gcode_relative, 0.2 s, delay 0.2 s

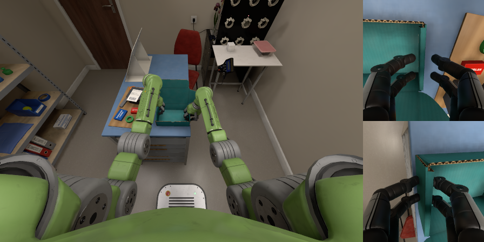R 580 -50 876, 10 27 -96, -3 96 27, 4, tips 19 -13 143, 18 7 142, -18 6 144, -18 -13 144. L 595 169 928, 8 11 -99, -1 99 11, 26, tips 18 21 147, 18 -22 146, -18 -22 146, -18 21 147. Base. Head 0 57. Camera 102 0 1571, 54 0 -84, 0 -100 0

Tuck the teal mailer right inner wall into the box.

T1 G91 G1 X0.0 Y0.0 Z0.0 A0.0 B0.0 C0.0 S0.0
T2 G91 G1 X2.7 Y-28.0 Z6.8 A-7.6 B-0.8 C1.7 S13.8
T2 M100 (thumb) 0.0 -0.9 0.0
T2 M100 (index) 0.0 1.5 0.0
T2 M100 (middle) 0.0 2.5 0.0
T2 M100 (ring) 0.0 -1.5 0.0
